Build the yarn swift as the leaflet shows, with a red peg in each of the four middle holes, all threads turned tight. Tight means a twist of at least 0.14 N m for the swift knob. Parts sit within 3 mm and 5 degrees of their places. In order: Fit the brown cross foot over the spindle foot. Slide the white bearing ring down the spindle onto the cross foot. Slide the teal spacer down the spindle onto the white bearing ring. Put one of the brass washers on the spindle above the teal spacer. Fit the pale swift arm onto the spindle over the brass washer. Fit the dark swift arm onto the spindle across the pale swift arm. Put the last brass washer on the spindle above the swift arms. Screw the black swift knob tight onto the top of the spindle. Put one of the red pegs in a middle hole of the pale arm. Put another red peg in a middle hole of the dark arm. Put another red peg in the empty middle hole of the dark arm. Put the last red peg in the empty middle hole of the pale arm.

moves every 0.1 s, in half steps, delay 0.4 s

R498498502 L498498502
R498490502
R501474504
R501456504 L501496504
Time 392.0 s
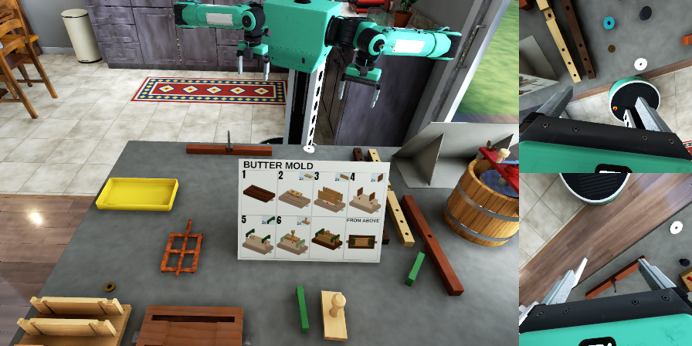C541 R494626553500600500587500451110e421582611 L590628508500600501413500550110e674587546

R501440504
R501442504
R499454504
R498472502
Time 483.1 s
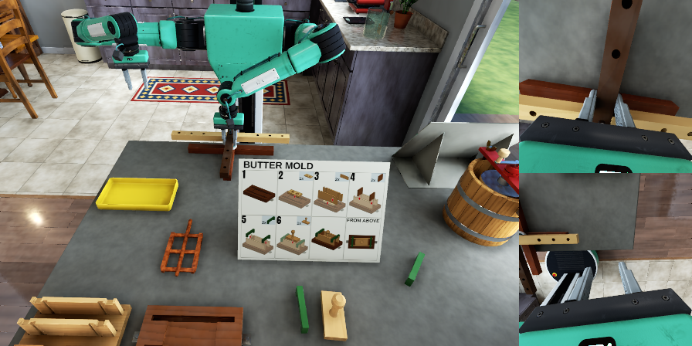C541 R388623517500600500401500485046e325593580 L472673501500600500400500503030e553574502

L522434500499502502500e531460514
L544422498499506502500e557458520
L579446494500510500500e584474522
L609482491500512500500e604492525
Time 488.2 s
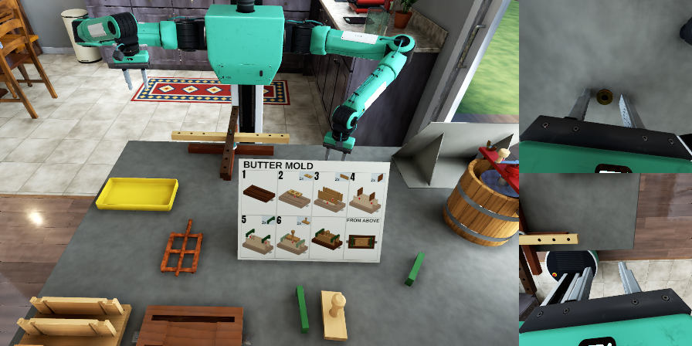C541 R388623517500600500401500485046e325593580 L578690493500600500410500544051e637597554

L502496501500500500460
hold
hold
L499498502
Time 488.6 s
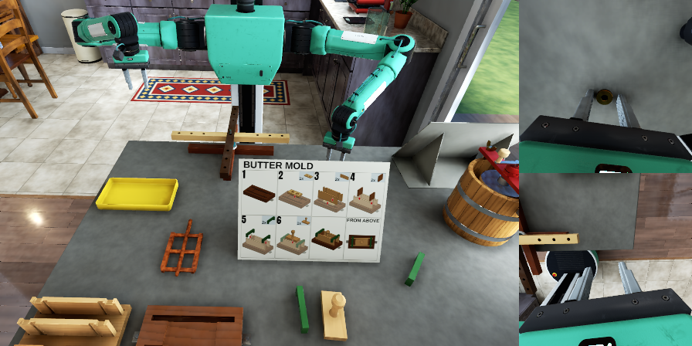C541 R388623517500600500401500485046e325593580 L578690493501600500410501544025e637596554

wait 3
L499478502
L499454502
L490428503
L474410507
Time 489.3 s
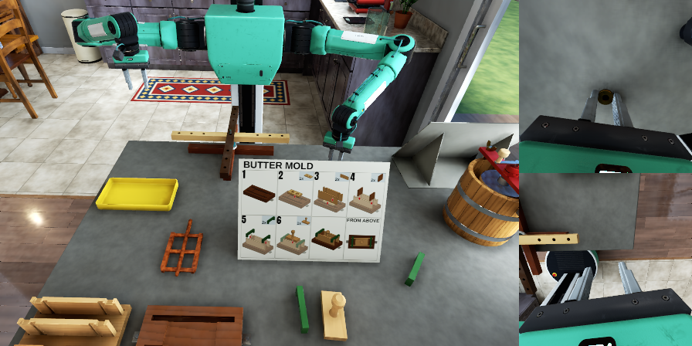C541 R388623517500600500401500485046e325593580 L578690493500600500410500544025e637596554

L444414511e491468484
L415432514e476464456
L397454518e463472436
L387470521e453476426
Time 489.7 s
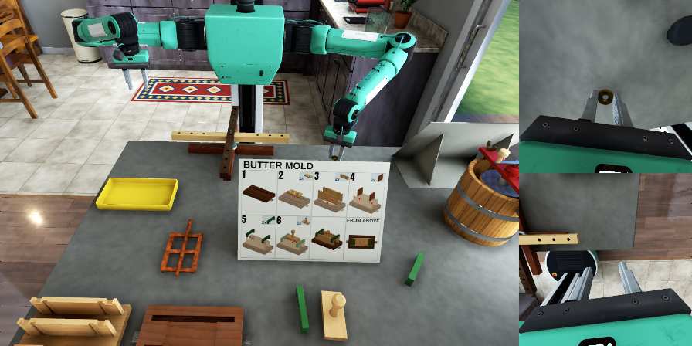C541 R389623517500600500401500485046e325593580 L577678493500600500410500544025e638593557

L382478523501500503500e443476420
L382482523e435478419
L382484523e427478418
L382484521499500502500
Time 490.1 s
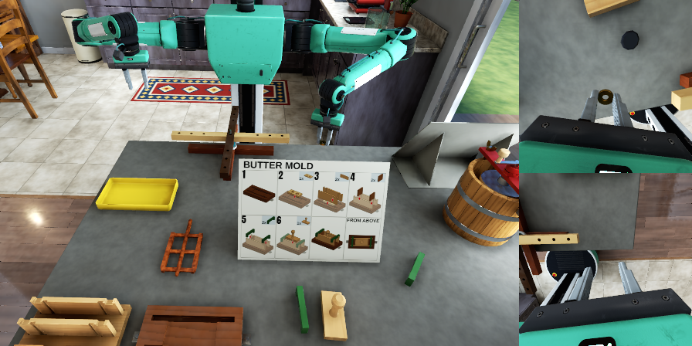C541 R388623517500600500401500485046e325593580 L557665497501600500410501544025e630586544

L382482523
L385482524
L384482522e397484434
L384484522e392482441
